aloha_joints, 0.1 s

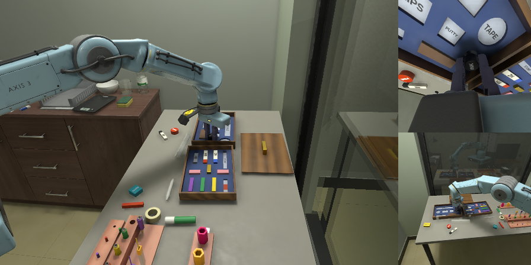R joints 4 76 -6 43 -14 73 -32, 762 -70 33, 0 0 -100, 6 -100 0, 21. Torso joints 506. Camera 241 -637 486, 56 66 -50, 74 -67 -6
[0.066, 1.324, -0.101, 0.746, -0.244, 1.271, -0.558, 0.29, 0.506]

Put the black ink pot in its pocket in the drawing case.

[0.065, 1.328, -0.101, 0.747, -0.243, 1.262, -0.554, 0.21, 0.506]
